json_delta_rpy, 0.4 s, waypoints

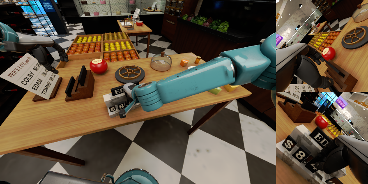R 457 95 82, 19 11 -98, 81 55 21, 8, tips 15 35 124, 21 58 125, 4 58 125. L 458 370 254, 19 5 -98, -98 -6 -20, 54, tips 15 -12 124, 21 -81 126, 4 -82 125. Base. Camera 173 12 448, 68 10 -73, 14 -99 0

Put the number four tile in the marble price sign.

{"right": {"position": {"x": -1.3, "y": -0.5, "z": -9.0}, "rotation": {"roll": 0.9, "pitch": -1.4, "yaw": 0.0}, "grip": 0.00, "thumb": {"thumb_x": 0.9, "thumb_y": 11.5, "thumb_z": -3.9}, "index": {"index_x": -0.4, "index_y": -6.9, "index_z": -2.4}, "middle": {"middle_x": 0.2, "middle_y": -4.4, "middle_z": -1.8}}, "left": {"position": {"x": -0.2, "y": 0.0, "z": -0.1}, "grip": 0.57, "thumb": {"thumb_x": 0.1, "thumb_y": 0.3, "thumb_z": 0.0}, "index": {"index_x": 0.0, "index_y": -0.2, "index_z": 0.0}, "middle": {"middle_x": 0.0, "middle_y": -0.1, "middle_z": 0.0}}}
